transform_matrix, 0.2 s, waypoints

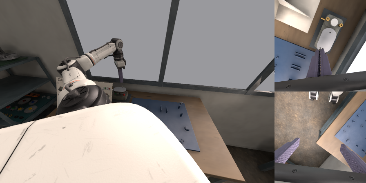R 441 5 423, 0 0 -100, 0 100 0, 128. L 196 708 209, 0 -1 -100, -3 100 -1, 3. Base. Head 70 38. Camera 99 81 586, 27 74 -61, 94 -34 0
right matrix: -1.000 0.001 0.000 0.441 0.001 1.000 0.001 0.005 0.000 0.001 -1.000 0.423; gripper: 0.128
left matrix: -1.000 -0.028 0.000 0.196 -0.028 1.000 -0.006 0.708 0.000 -0.006 -1.000 0.209; gripper: 0.003
base: 0.000 0.000 0.000
head: 1.220 0.662

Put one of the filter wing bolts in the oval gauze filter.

right matrix: -1.000 0.000 0.000 0.441 0.000 1.000 0.001 0.005 0.000 0.001 -1.000 0.423
left matrix: -0.997 -0.080 0.003 0.162 -0.080 0.997 0.002 0.739 -0.003 0.002 -1.000 0.204; gripper: 0.000
head: 1.219 0.662
